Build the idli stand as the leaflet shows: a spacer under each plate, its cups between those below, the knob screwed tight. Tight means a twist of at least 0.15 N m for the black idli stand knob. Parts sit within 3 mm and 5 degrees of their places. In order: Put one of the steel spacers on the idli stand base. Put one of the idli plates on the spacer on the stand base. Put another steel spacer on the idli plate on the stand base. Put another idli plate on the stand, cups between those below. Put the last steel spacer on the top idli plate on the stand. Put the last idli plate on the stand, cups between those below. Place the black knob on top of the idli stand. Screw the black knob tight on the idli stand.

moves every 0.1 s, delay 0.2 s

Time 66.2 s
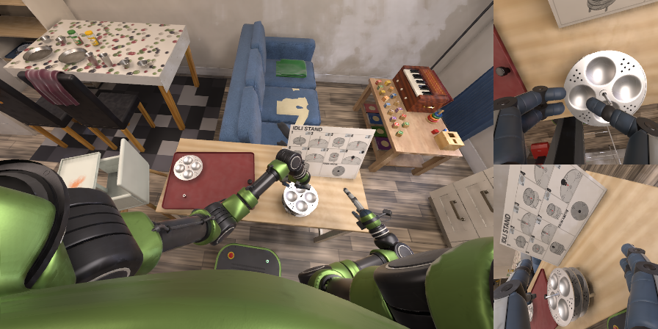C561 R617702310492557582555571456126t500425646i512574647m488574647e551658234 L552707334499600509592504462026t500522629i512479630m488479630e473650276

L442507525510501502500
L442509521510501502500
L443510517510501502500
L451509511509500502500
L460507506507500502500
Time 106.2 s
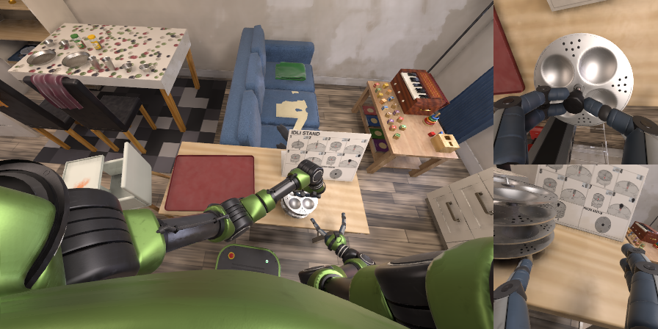C561 R601736300503529596594468507126t500425646i512574647m488574647e551658234 L567714324484599504595516474018t500517628i512483630m488482630e487644278

R495499510 L500504500500500499500
R493499514 L500505500
R493499516 L499505499
R493499516501500499500 L499505499
R493499515 L499505499
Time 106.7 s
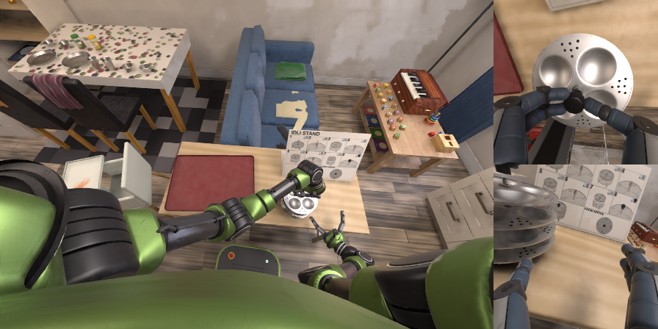C561 R600736303503530595594468507126t500425646i512574647m488574647e551658234 L567715324485599504595516474018t500518629i512483630m488482630e487644278

R494500512
R496502508
R498504504 L499501499
R499505501
R499505500
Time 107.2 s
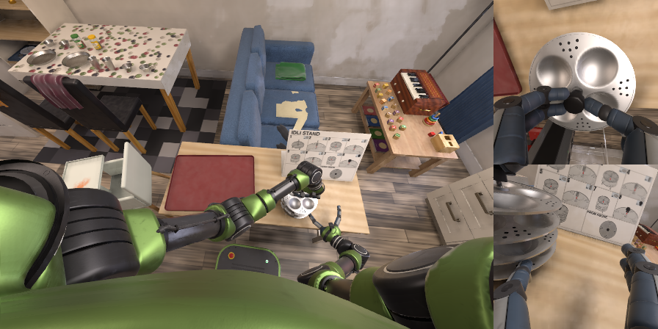C561 R598736309503529596594467507126t500425646i512574647m488574647e551658233 L567717324485599504595515474018t500518629i512484630m488482630e488644279

hold
hold
Rt500498499
hold
L500499499
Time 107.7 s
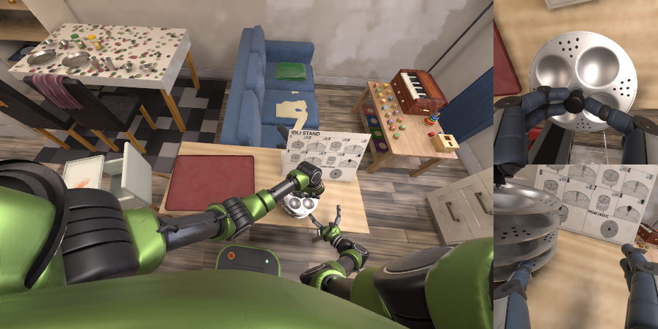C561 R598737310502529596595469507126t500426646i512574647m488574647e553658234 L567718324485599504595515474018t500518629i512484631m488482630e488643279

L500500499t500488495i500511493m500513493
L500501499500502500500
L500501499500506500500
Rt500497499 L500501499500512500500
L500501499500521500500
L499501499500529500500
L499501499500537500500
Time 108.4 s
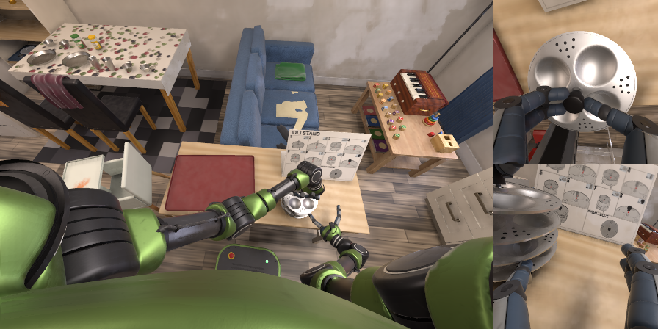C561 R598737310502529596595469507126t500426646i512574647m488574647e553658235 L567718324486599505592515465018t500517629i512483631m488482630e489643280

L499501499500544500500
L499501499500551500500
Rt500497499 L499501499500557500500
L498501499500560500500
L498501499499560500500
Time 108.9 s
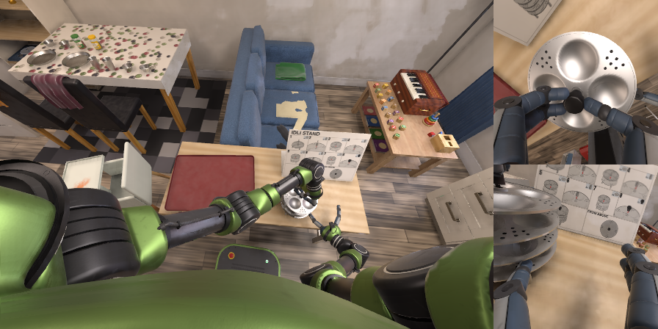C561 R598737310502529596595469507126t500425646i512574647m488574647e553658235 L567718324491599513555516418018t500517629i512483631m488482630e493639283

R498504500 L498501499499555500500
Rt500497498 L498501499499549500500
L498501499500539501500
L499501499500529501500
Rt500496498 L499501499500517501500
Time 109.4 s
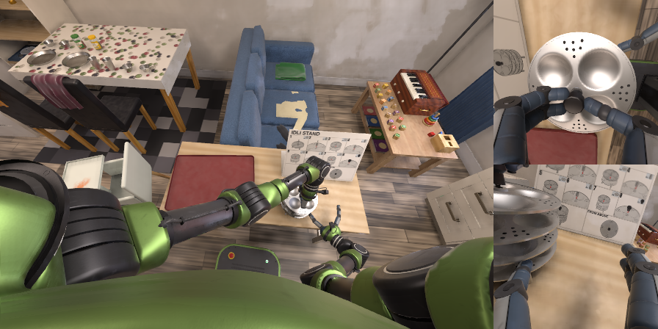C561 R598737310502528596595470507126t500425646i512574647m488574647e553658235 L567718324504599515483516403018t500517629i512483631m488482630e500632287

hold
L499501499500503500500
hold
hold
Lt500491496i500509494m500510495
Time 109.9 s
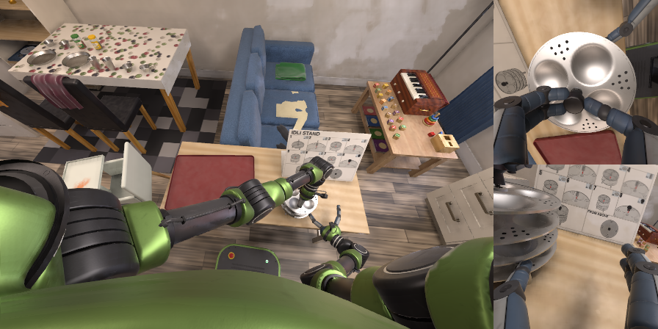C561 R598737310502529596595470507126t500425645i512574647m488574647e553658235 L567718324507599514457516411018t500517629i512483630m488482630e503629288

Lt500497499i500503499m500504499
Rt500496499 Lt500501500i500499500m500499500
Lt500502500i500498500m500498500
Lt500503500i500497500m500496500
Lt500504500i500496500m500496500
Rt500496498 Lt500509500i500491500m500492500
Lt500507500i500493500m500495500
Lm500497500
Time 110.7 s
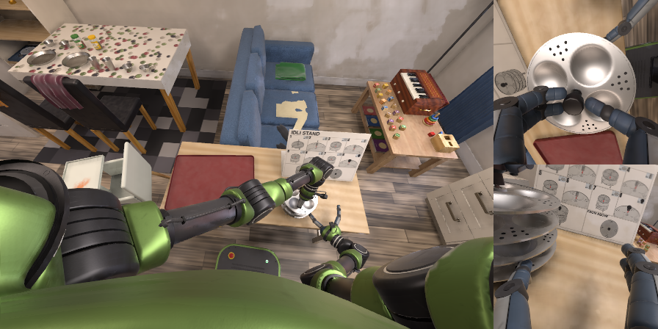C561 R598737310502529596595470507126t500425646i512574647m488574647e553658235 L567718324507599514457516411026t500522629i512479631m488477630e503629288

hold
Rt500496498 L499499500500499500500
L499499500500492500500
L499499500501482499500
L499499500502470499500
L499499500504460499500
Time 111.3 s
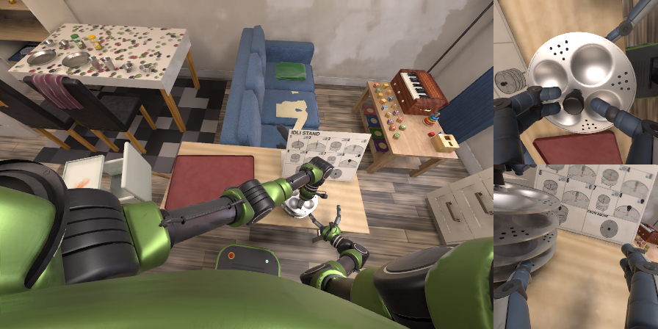C561 R598737310502529596595470507126t500425646i512574647m488574647e553658235 L567718324506599514459516410037t500528629i512473631m488473630e503630288

L500498500505451500500
L500499500505444500500
Rt500496498 L500499500504441501500
L499499500503440501500
L499499500502439501500
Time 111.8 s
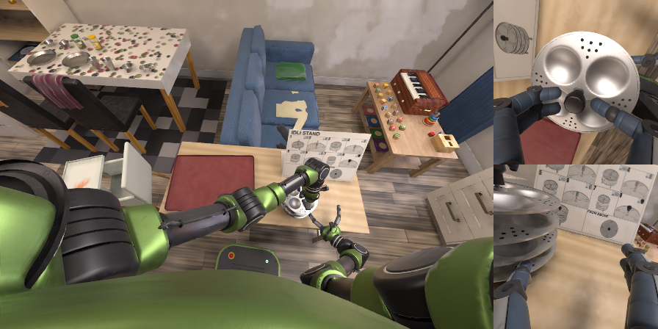C561 R598737310502529596595470507126t500425646i512574647m488574647e553658234 L567718324497598520510521403037t500528629i512473631m488473630e496636284

L499499500501439500500
L500499500500439499500
L500500499500440499500
L499500499500445499500
L500499499501452499500
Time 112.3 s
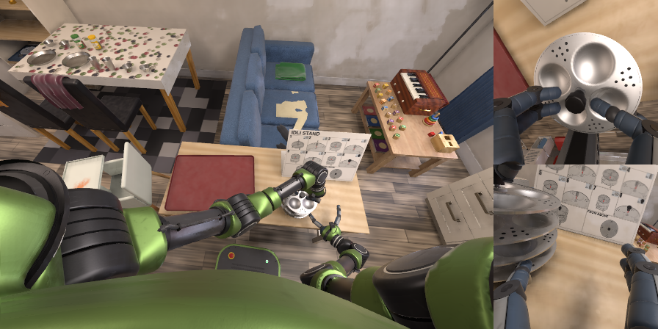C561 R598737310502529596595470507126t500425645i512574647m488574647e553658235 L567717325478597510588525458037t500528629i512473631m488473630e492640281

L500500499501462500500
L500500499501471500500t500496500i500504500m500504500
L500499500500483500500t500495500i500505500m500505500
L499499500i500505500
Lt500495500i500505500m500505500
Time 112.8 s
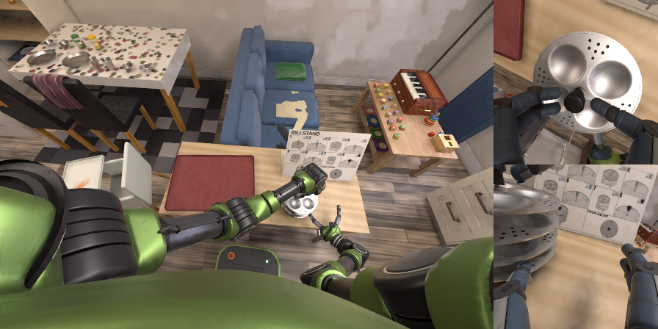C561 R598737310502529596595470507126t500425645i512574647m488574647e553658235 L567717324477597494594524524036t500527629i512474631m488474630e491642279

Lt500495500i500505500m500505500
Lt500495500i500505500
Lt500495500i500505500m500505500
Lt500501500i500505500m500499500
Lt500497498i500502499m500502499
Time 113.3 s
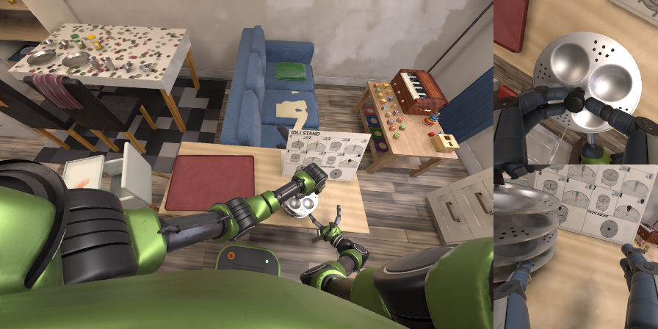C561 R598737310502529596595470507126t500425645i512574647m488574647e553658235 L567717324477597492592524530023t500520629i512481631m488480630e491642279

Lt500491495i500506497m500506497
Lt500486492i500509495m500510496
Lt500489494i500507496m500507497
L499500499500501500500i500508496m500508497
L499500499500509500500
L499501499500519500500i500509495m500509496
L499501499500532500500t500489494
L499501499500543499500
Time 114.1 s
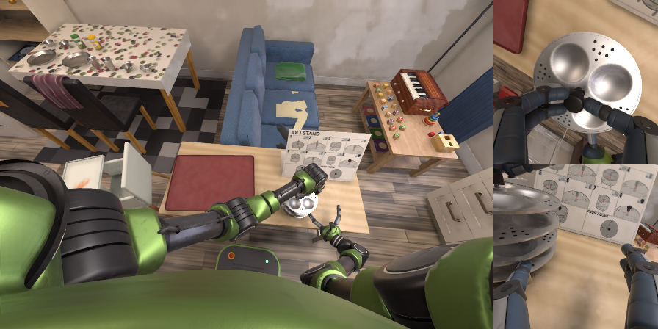C561 R598737310502529596595470507126t500425645i512574647m488574647e553658235 L567717324477597493593524528018t500518628i512483631m488482630e491642279

L499501499500554499500t500488494i500510495m500510496
L498501499500561499500t500486492i500511494m500511495
L498501499500566500500
L498501499499567500500
L498501500499567500500
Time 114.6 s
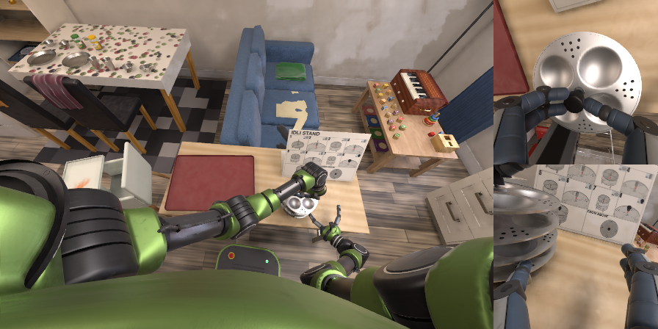C561 R598737310502528596595470507126t500425645i512574647m488574647e553658235 L567717324477597510590525464018t500518628i512483631m488482630e492641280

L498501500499567500500
L498500500499568500500
L498501500499568501500
L498501501499567501500
L498500501499567501500
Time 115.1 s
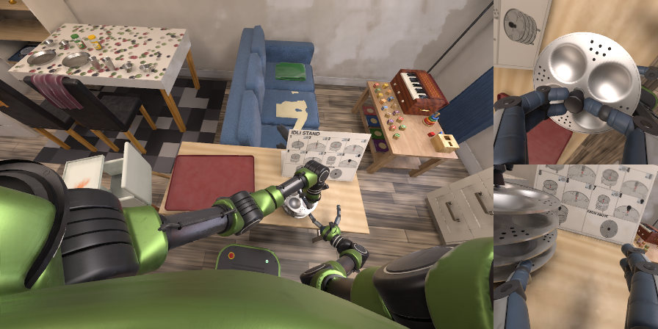C561 R598737310502528596595470507126t500425645i512574647m488574647e553658235 L567718324497597525516525404018t500518628i512483630m488482630e495638283

L498500501500567501500
L499500501500568501500
L499501501500568501500
L499501501500568501500
L500500501501567501500
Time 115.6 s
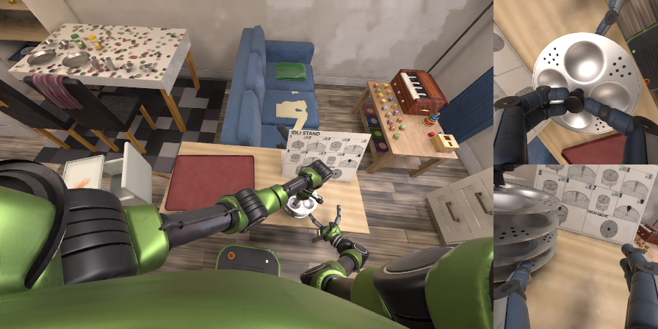C561 R598737310502528596595470507126t500425645i512574647m488574647e553658235 L567718324519597516426525437018t500518628i512483630m488482630e499635283

L500500501501567501500
L500500501501567500500
L500501501501568500500
L500501501501568500500
L501500500502568500500
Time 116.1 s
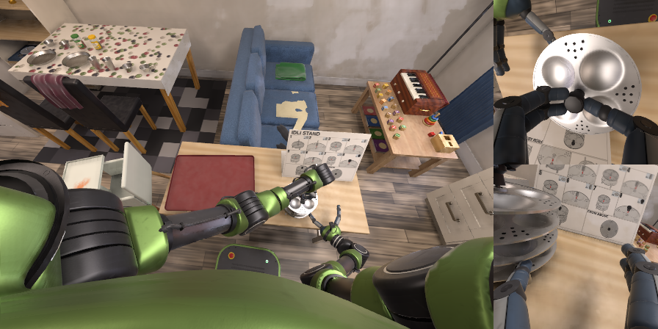C561 R598737310502529596595470507126t500425645i512574647m488574647e553658234 L567718324523597491408525530018t500518628i512483630m488482630e499636282

L501500500502568500500t500487493i500512493
L501500499502568500500
L501500499501568499500
Rt500496499 L501501499501567499500
L500501499501561499500
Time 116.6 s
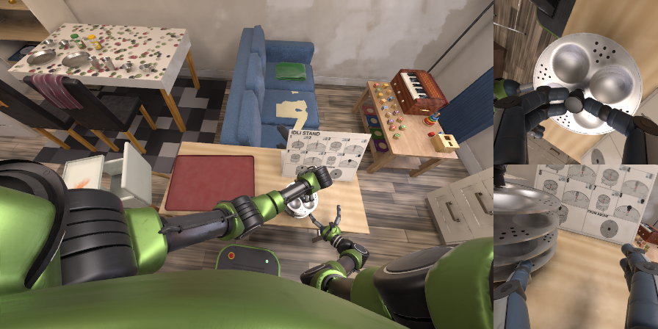C561 R598737310502529596595470507126t500425645i512574647m488574647e553658234 L567718324505597475479525595018t500518628i512483630m488482630e495639279

L500501499501553499500
L500500499501542499500
L500500499501532499500
L500500499500519499500
Rt500497498
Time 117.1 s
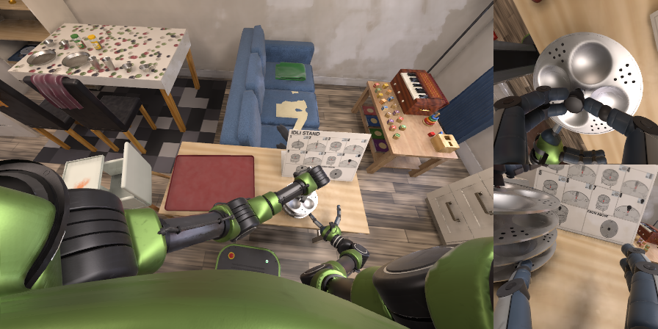C561 R598737310502529596595470507126t500425646i512574647m488574647e553658234 L567718324484597481560525576018t500518628i512483630m488482630e492642278

L500500499500502499500
Rt500497497
hold
Lt500490496i500509495m500509496
Lt500497499i500503499m500503499
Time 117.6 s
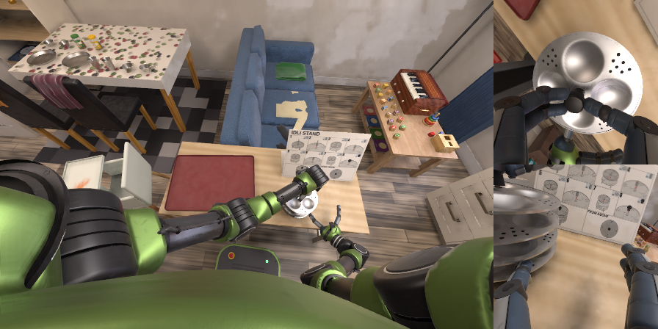C561 R598737310502529596595470507126t500425646i512574647m488574647e553658234 L567718324482597484572524565018t500518628i512483630m488482630e492642278

Rt500496499 Lt500501500i500499500m500499500
Lt500502500i500498500m500498500
L499501499t500503500i500496500m500496500
Lt500504500i500496500m500496500
Lt500508500i500491500m500494500
Lt500508501i500494500
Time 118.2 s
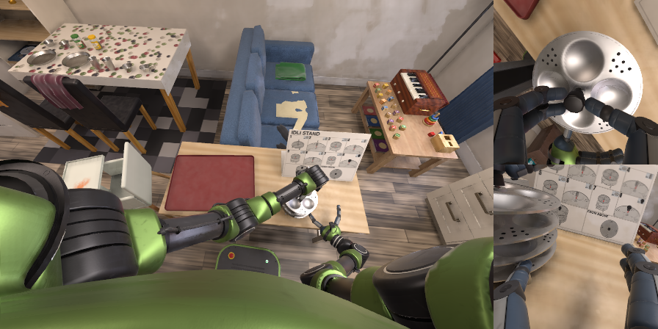C561 R598737310502528596595470507126t500425645i512574647m488574647e553658234 L567718324482597484572524565022t500520629i512481631m488480630e491642278

Rt500497499 Lt500505501
hold
L499499500500499500500m500499500
L499499500500491500500t500499500
L499499500500480500500
L499499500500467500500
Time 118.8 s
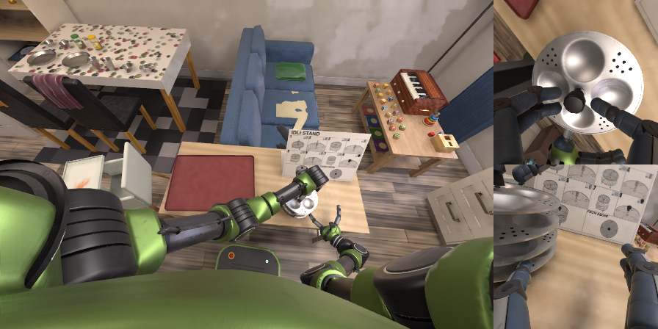C561 R598737310502528596595470507126t500425646i512574647m488574647e553658235 L567718324482597484571524566037t500528630i512474631m488474630e491642278

L499499500500456500500
L499499500500446500500
L499499500500439500500
L499499500501435500500
L499499500501433500500
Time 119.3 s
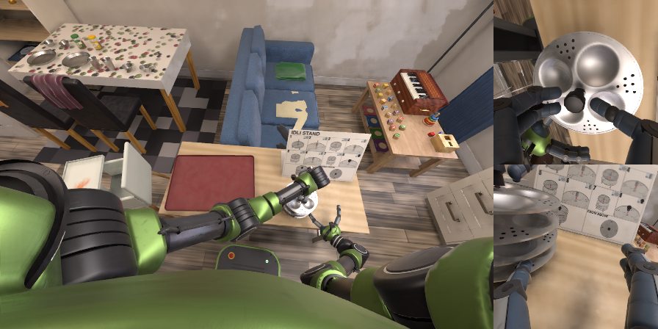C561 R598737310502528596595470507126t500425646i512574647m488574647e553658235 L567718324490597477538525589036t500527630i512474631m488474630e493641278

L499499500501433501500
L499499500500433501500
L499499500500433501500
L499500500500433500500
L499500500500433500500
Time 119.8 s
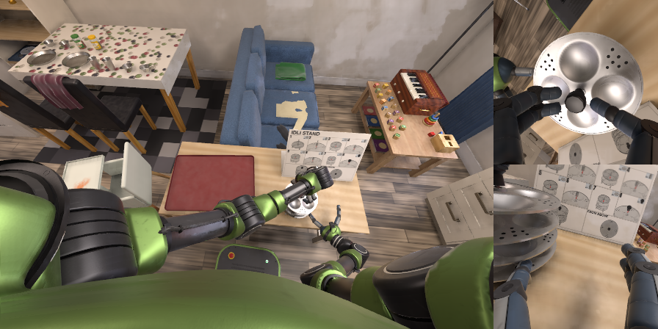C561 R598737310502528596595470507126t500425646i512574647m488574647e553658235 L567718324516597481438524574036t500527630i512474631m488474630e497638280

L499499500500433500500
L498499499499433501500
L499499499499433501500
L499499499499433500500
L499500500500433500500
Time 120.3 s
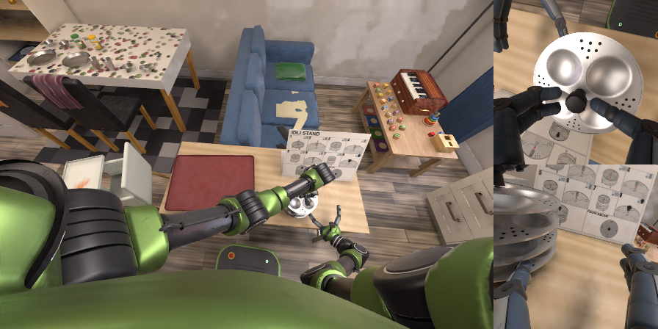C561 R598737310502528596595470507126t500425646i512574647m488574647e553658235 L567718324524597504404525485036t500527630i512474631m488474630e499635282

L498500500500433500500
L499500500500433500500
L499499499499433500500
L499499499499433500500
L499499499499433499500
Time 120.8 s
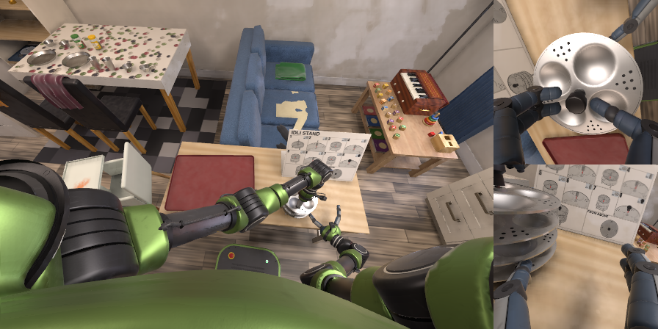C561 R598737310502528596595470507126t500425646i512574647m488574647e553658234 L567718325509597523463525410036t500527630i512474631m488474630e498635284

Rt500497498 L499500499500433499500
L499500500500433499500
L499500500500433500500
L499500500500433500500
L500499499500434499500
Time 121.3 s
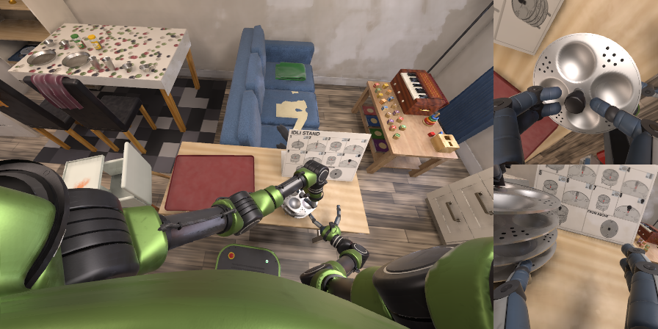C561 R598737310502529596595470507126t500425645i512574647m488574647e553658234 L567718324486597520558524422036t500527630i512474631m488474630e494639282

L500500499500439499500
L500500499500446499500
L500499500501458500500
Rt500497499 L499499499501468500500t500496500i500504500m500504500
L499499499501481500500t500495500i500505500m500505500
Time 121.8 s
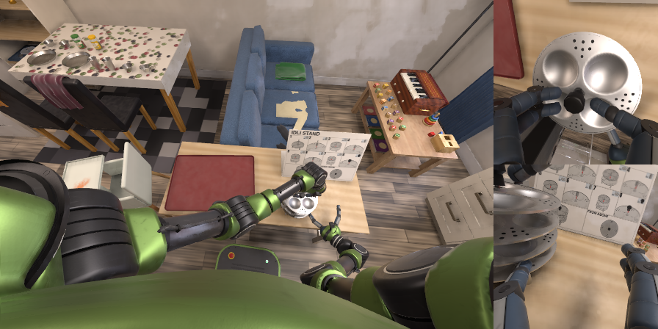C561 R598737310502528596595470507126t500425645i512574647m488574647e553658234 L567718324476597499597524503036t500527630i512474631m488474630e492641280

Lt500495500i500505500
Lt500495500i500505500m500505500
Lt500495500i500505500m500505500
Lt500495500i500505500
Lt500497500i500505500m500505500
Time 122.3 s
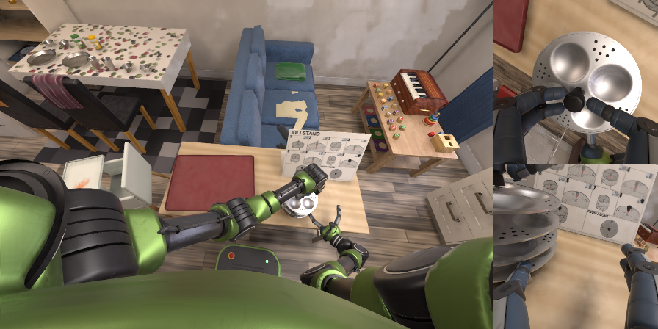C561 R598737310502528596595470507126t500425645i512574647m488574647e553658235 L567718324477597493592524531026t500522629i512479631m488479630e491642279

Rt500497499 Lt500497498i500502498m500502499
Lt500492494i500506496m500506497
Lt500486491i500510494m500509495
L499500500500502500500t500485491i500511495m500510495
L499500500500509500500m500511495
L499500499500519500500i500511495
